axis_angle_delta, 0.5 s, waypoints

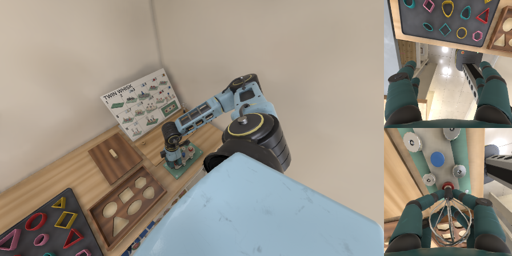R 334 -247 70, 4 11 -99, -92 39 1, 8, tips 18 -11 129, 19 13 130, -19 7 130, -19 -4 131. L 326 365 288, 0 0 -100, 0 -100 0, 112, tips 19 66 131, 19 -66 131, -19 -66 131, -19 66 131. Base. Head -56 51. Camera 93 -61 689, 35 -53 -77, -83 -56 0

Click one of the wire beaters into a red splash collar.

right position: 0.0 -0.1 0.2; rotation: 0.98 0.02 -0.20 0.6; gripper: 4.1; thumb: 0.0 -2.0 0.1; index: 0.0 2.0 0.1; middle: 0.0 2.2 0.0; ring: 0.0 -2.4 0.1
left position: 0.1 -0.2 0.0; rotation: 1.00 -0.09 -0.01 0.1
base: 0.0 0.0 0.0
